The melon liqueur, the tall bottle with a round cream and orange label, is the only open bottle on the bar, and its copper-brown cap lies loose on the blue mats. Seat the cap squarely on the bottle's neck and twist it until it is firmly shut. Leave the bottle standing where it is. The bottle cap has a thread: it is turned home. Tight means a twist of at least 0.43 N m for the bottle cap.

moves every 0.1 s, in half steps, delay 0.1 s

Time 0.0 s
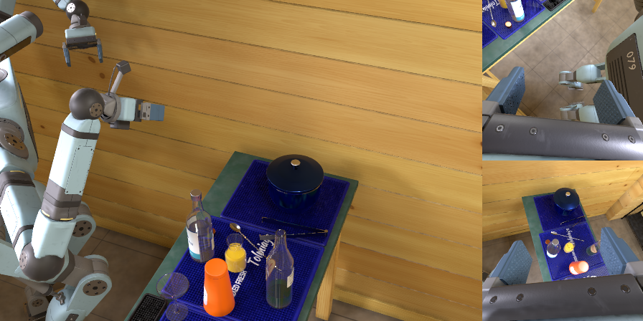C541 R438715538561554558578470446094e374774469 L366749659516563424403498477094e291689761

hold
R500498500 L500498500
R500490500e500490500 L500490500e500490500
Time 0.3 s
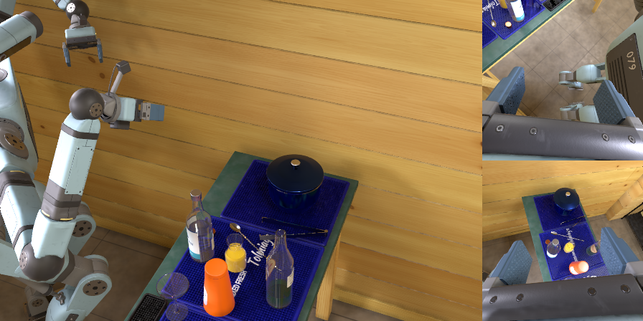C541 R438715538561554558578470446094e374774469 L366749659516563424403498477094e291689761

R500478500e501480502 L500478500e500478500
R500468500e503470501 L500468500e500466500
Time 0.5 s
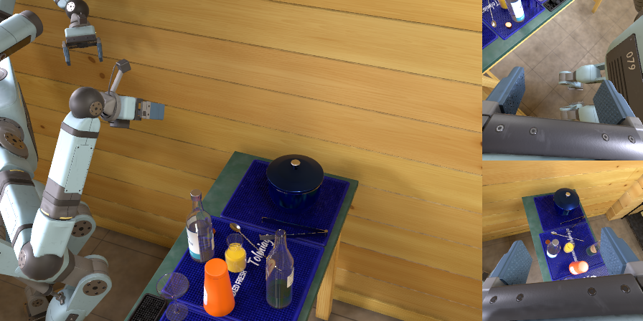C541 R438713537561554558578470446094e374772469 L366748659516563424403498477094e291689761

R500460500e497458499 L500460500e500462500
R500450500e489442494 L500452500e496458500
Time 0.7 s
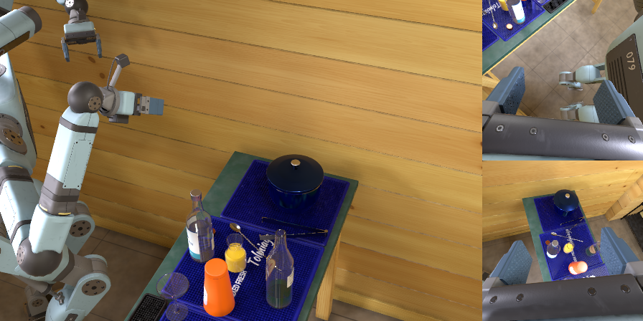C541 R438709538561554558578470446094e374769469 L366744659516563424403498477094e291685761

R498452501e491444493 L498452501e496458500
R498456501e495454498 L498456501e498458501
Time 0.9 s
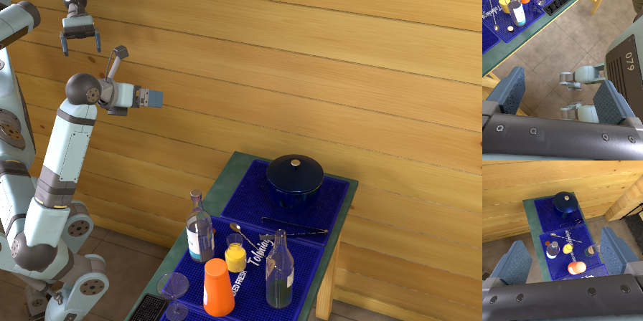C541 R438702538561554558578470446094e372760468 L365737659516563424403498477094e290678761

R500458500e501460502 L500460500e500458500
R502460499e503460501 L502460499e502460499
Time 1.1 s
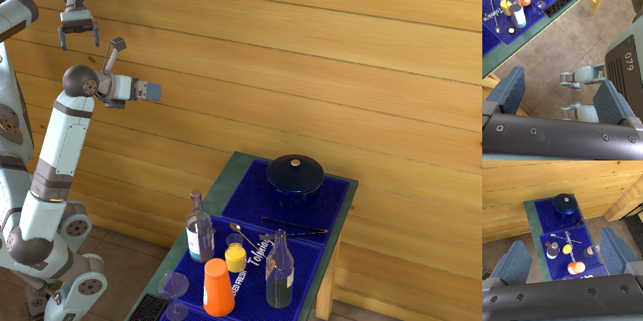C541 R438699538561554558578470446094e372757468 L365733659516563424403498477094e290676761

R502460499e500458500 L502458499e500460500
R500460500e500462500 L500460500e500460500
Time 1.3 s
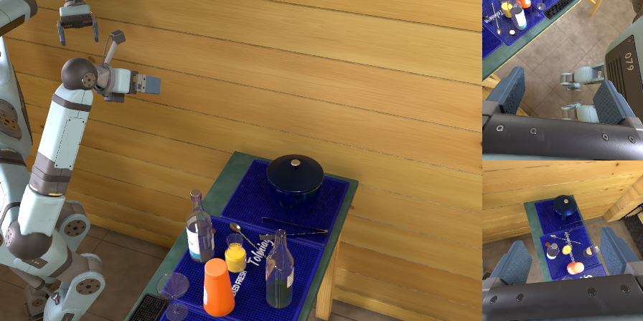C541 R438694538561554558578470446094e372753468 L366729659516563424403498477094e290671761

R500458500e500460500 L498460501e500460500
R500462500e503464501 L500462500e501460502
